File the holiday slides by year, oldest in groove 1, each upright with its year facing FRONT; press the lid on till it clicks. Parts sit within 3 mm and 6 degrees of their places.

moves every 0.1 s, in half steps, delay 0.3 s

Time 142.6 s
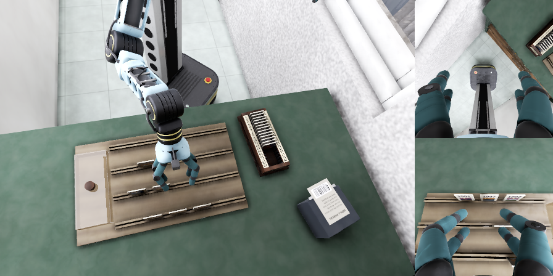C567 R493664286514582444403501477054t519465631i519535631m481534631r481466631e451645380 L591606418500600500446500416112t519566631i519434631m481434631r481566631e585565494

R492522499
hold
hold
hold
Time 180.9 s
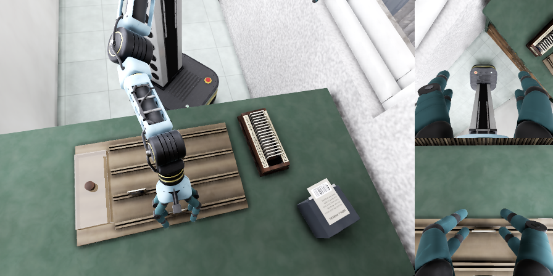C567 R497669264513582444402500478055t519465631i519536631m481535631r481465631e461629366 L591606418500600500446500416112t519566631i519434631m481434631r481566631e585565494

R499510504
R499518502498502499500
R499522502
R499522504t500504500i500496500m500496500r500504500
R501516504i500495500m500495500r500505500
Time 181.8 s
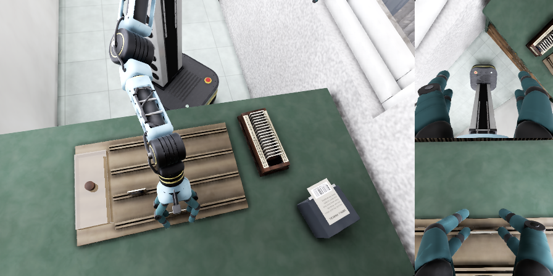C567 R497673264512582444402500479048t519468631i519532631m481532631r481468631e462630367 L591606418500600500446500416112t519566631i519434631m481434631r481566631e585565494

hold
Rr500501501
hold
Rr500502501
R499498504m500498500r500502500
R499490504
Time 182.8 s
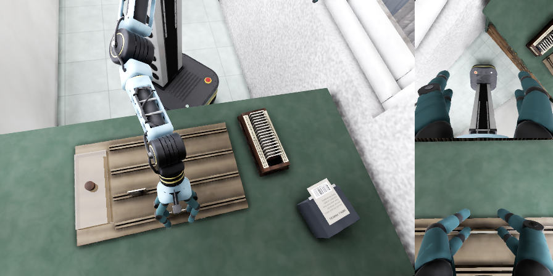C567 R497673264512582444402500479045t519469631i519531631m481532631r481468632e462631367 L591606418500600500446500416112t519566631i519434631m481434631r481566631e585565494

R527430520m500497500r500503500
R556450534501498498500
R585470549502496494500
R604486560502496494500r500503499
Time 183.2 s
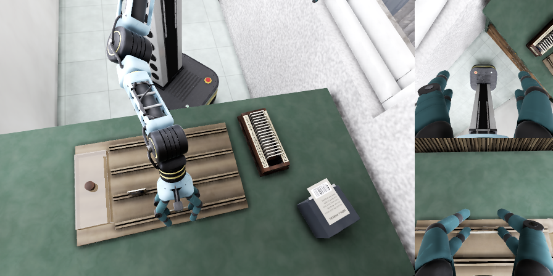C567 R498662265513582444402500479045t519469631i519531631m481532631r481468631e460628366 L591606418500600500446500416112t519566631i519434631m481434631r481566631e585565494

R611494564502496494500m500497499
R613500565502496494500e540516506
R613500565503496492500
R613500565503496492500
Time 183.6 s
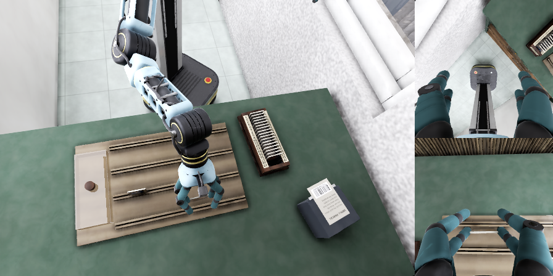C567 R513657273515582444403503477045t519469631i519531631m481532631r481468631e463630366 L591606418500600500446500416112t519566631i519434631m481434631r481566631e585565494

R613500565503496492500m500496500r500504500
R613500565502496494500
R613500565500496494500
R613500565500496494500
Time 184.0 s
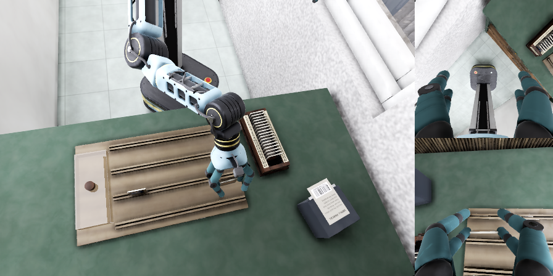C567 R533657284519582446403506475045t519469631i519531631m481532631r481468631e471633367 L591606418500600500446500416112t519566631i519434631m481434631r481566631e585565494

R610500566500496494500m500496499
R603500562502496494500
R592498553502496494500e559490514
R572500542
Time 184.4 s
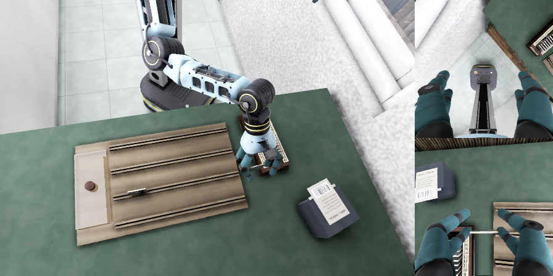C567 R553657295523581447404510473045t519469631i519531631m481532631r481469631e482635370 L591606418500600500446500416112t519566631i519434631m481434631r481566631e585565494

R552502533501498496500
R531508521
R514512513
R504510506m500496500r500505499
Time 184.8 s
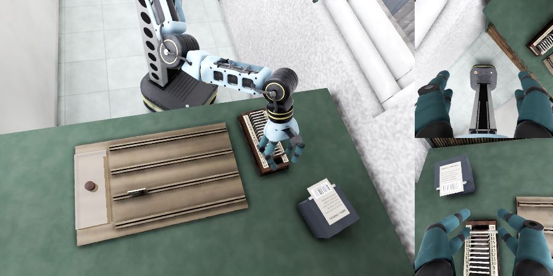C567 R569657303526581448405512472045t519469631i519531631m481531631r481468631e492634373 L591606418500600500446500416112t519566631i519434631m481434631r481566631e585565494

hold
hold
hold
R499520504m500495499
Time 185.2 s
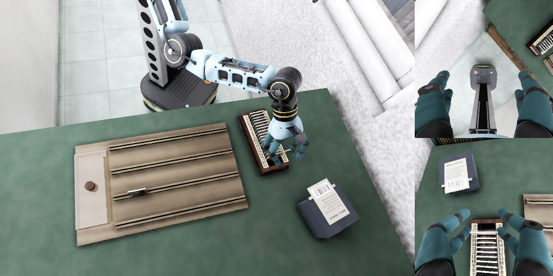C567 R572659305527581449405513472045t519469631i519531631m481532631r481469631e495634374 L591606418500600500446500416112t519566631i519434631m481434631r481566631e585565494

R499536504498500499500
R499542504
R497532501m500495499
R496520501
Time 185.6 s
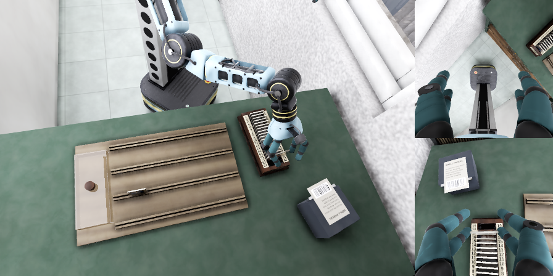C567 R572660305527581449405514472045t519469631i519531631m481532631r481469631e495635374 L591606418500600500446500416112t519566631i519434631m481434631r481566631e585565494

R493510502
R491506501m500494500
R493504502
R497508503499500502500
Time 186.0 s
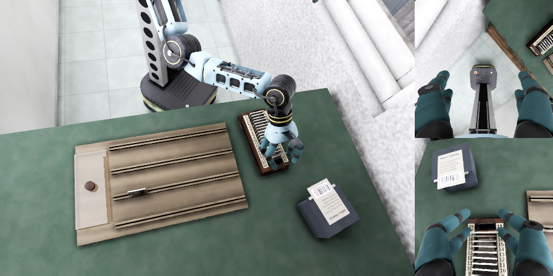C567 R572666305527581448405513472045t519469631i519531631m481531631r481469631e494637375 L591606418500600500446500416112t519566631i519434631m481434631r481566631e585565494

R501512503498500506500
R507518505495500513500m500495499r500505500
R511524506493500519500t500496500i500504500m500499499r500502500
R511526506493500519500m500500499r500501500
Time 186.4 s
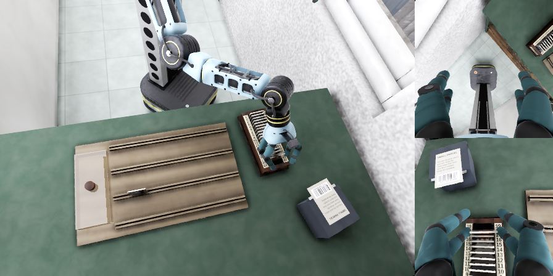C567 R571667304527581448405513471045t519469631i519531631m481531632r481468631e493638375 L591606418500600500446500416112t519566631i519434631m481434631r481566631e585565494

R508524507495500515500t500495500i500505500m500502499r500499500
R504514506m500503499r500499500
R501506504m500503500r500498500
Rm500503500r500497500
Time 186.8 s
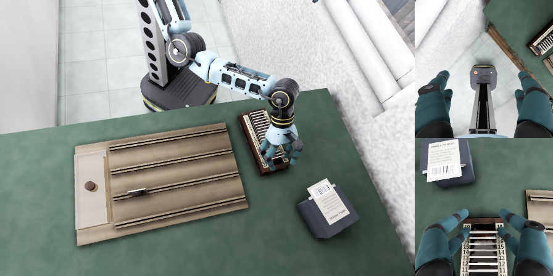C567 R573671305519582446404503471051t519466631i519533631m481532631r481467631e497636376 L591606418500600500446500416112t519566631i519434631m481434631r481566631e585565494

Ri500501500m500503501
hold
hold
Rr500499500
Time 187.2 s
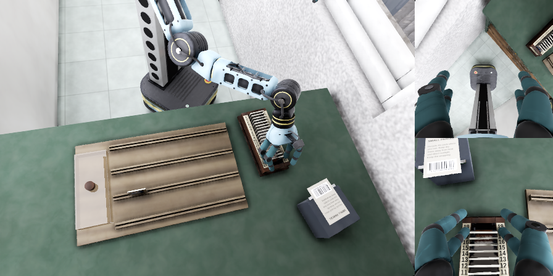C567 R573672305517582445404500471056t519464631i519536631m481535631r481465631e499636377 L591606418500600500446500416112t519566631i519434631m481434631r481566631e585565494

Rt500501500i500498500m500498500r500502500
R499492502t500505499i500492499m500492499r500508499
R499484502t500501500i500499500m500499500r500501500
R497468503
R487458500r500497500
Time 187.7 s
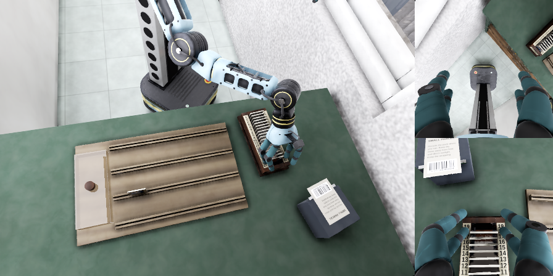C567 R573672305517582445404500471056t519464631i519536631m481536631r481464631e499636377 L591606418500600500446500416112t519566631i519434631m481434631r481566631e585565494

R462458493
R433468485e448504478
R408482478500502500500e426512476
R390492474
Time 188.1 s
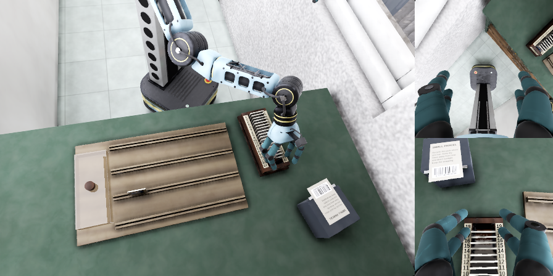C567 R572668305517582445404500471053t519465631i519534631m481535631r481466631e499635376 L591606418500600500446500416112t519566631i519434631m481434631r481566631e585565494

R383498472
R379500470499504502500
R376500472
R376500472501504503500
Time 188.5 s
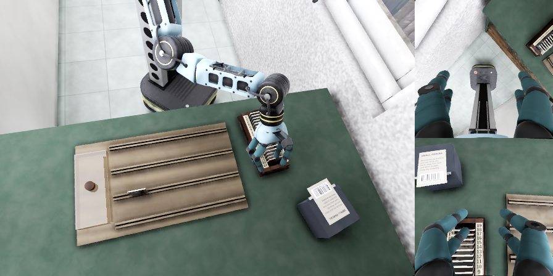C567 R559664301517581445404500472053t519465631i519535631m481535631r481465631e486637372 L591606418500600500446500416112t519566631i519434631m481434631r481566631e585565494

R376500472
R377500470502504501500e411484501
R377500470
R377500470
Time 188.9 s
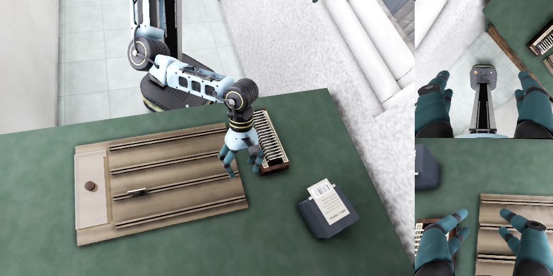C567 R538663296516581444404500473054t519465631i519535631m481535631r481465631e469639371 L591606418500600500446500416112t519566631i519434631m481434631r481566631e585565494

R378500472499504502500
R378500472
R378500472
R377500470499504502500
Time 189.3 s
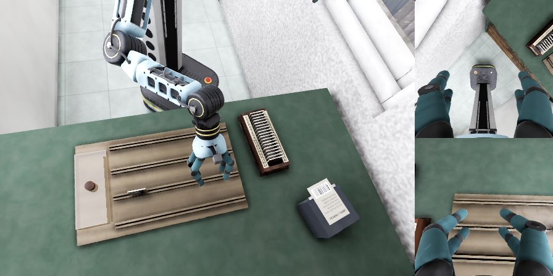C567 R516664290515582445403501475054t519465631i519535631m481535631r481465631e453636372 L591606418500600500446500416112t519566631i519434631m481434631r481566631e585565494

R376500472
R380500473
R388502474500504500500
R402504478
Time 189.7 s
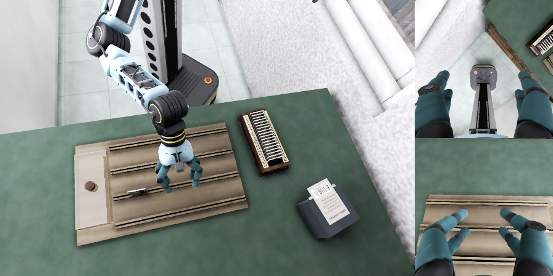C567 R495663285514582444403500476054t519465631i519535631m481535631r481465631e443635376 L591606418500600500446500416112t519566631i519434631m481434631r481566631e585565494

R421514483
R443522488501502503500e489494502
R464530494
R482528498499502502500
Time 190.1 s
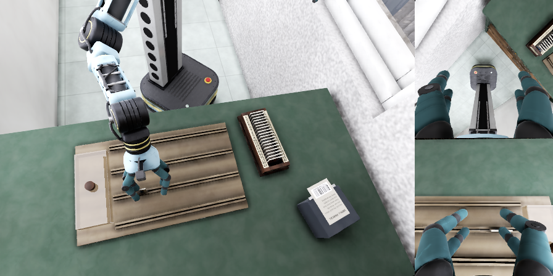C567 R475663280514582444403501477054t519465631i519535631m481535631r481465631e438636379 L591606418500600500446500416112t519566631i519434631m481434631r481566631e585565494

R493520502
R497510503
hold
hold
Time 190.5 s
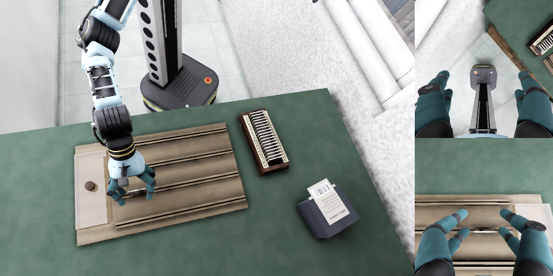C567 R467668278513582444402500478054t519465631i519535631m481535631r481465631e436636380 L591606418500600500446500416112t519566631i519434631m481434631r481566631e585565494

R499502504
R501510504
R500520506
R500524506
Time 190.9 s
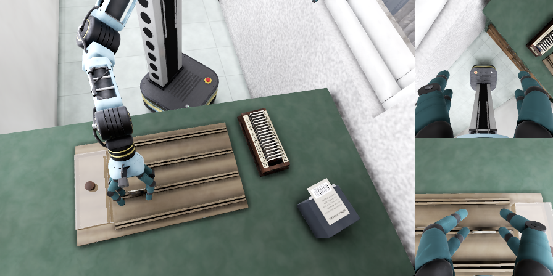C567 R467669278512582444402500478054t519465631i519535631m481535631r481465631e436636381 L591606418500600500446500416112t519566631i519434631m481434631r481566631e585565494

R499522504t500504500i500496500m500496500r500504500
R499516504i500495499m500494499r500505499
R499510502i500497500m500497500r500503500
Rt500503500i500495500m500495500r500505500
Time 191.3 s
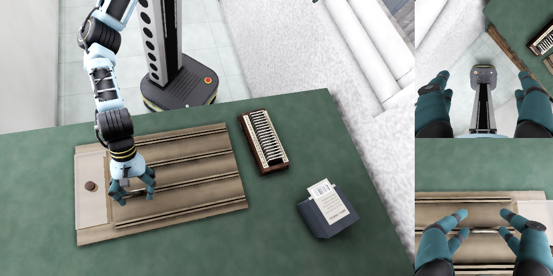C567 R467672278512582444402500478053t519465631i519535631m481535631r481465631e436637381 L591606418500600500446500416112t519566631i519434631m481434631r481566631e585565494

Rt500501500i500500501m500499500r500501501
Ri500501500
Rt500499500r500501500
Ri500501500
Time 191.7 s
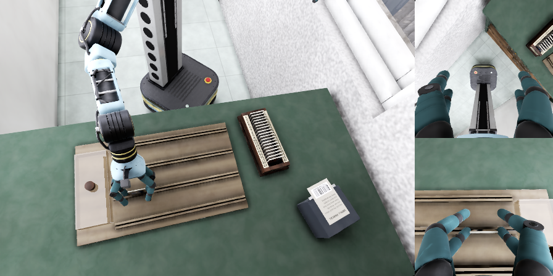C567 R467674278512582444402500478044t519469631i519530631m481532631r481468631e437638382 L591606418500600500446500416112t519566631i519434631m481434631r481566631e585565494

Rr500502500
R501500504m500498500
R501498504
R499488504
R499474502
R501450503r500502499
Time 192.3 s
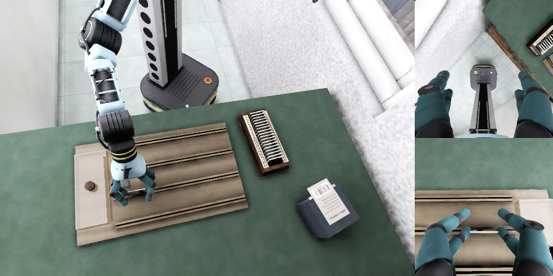C567 R467674278512582444402500478046t519469631i519531631m481532631r481468631e437638382 L591606418500600500446500416112t519566631i519434631m481434631r481566631e585565494

R505432504
R516426508r500503499
R537434511e503474480
R570454518501498498500e509478480
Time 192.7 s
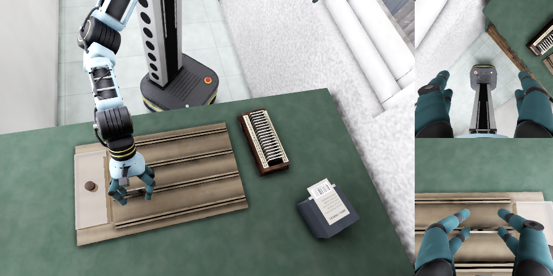C567 R467668278512582444402500478046t519469631i519531631m481532631r481468631e436637381 L591606418500600500446500416112t519566631i519434631m481434631r481566631e585565494

R600474524501498496500m500497499e519484477
R617490530502496494500e525490477
R624496533502496494500r500503500e530490475
R626498533500496494500
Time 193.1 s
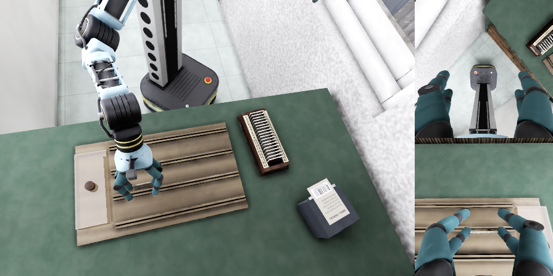C567 R475658280513582444402500478046t519469631i519531631m481532631r481468631e436633378 L591606418500600500446500416112t519566631i519434631m481434631r481566631e585565494

R626500533500496494500
R627500532501496492500m500497500
R627500532r500504500
R629500532503496492500m500496500
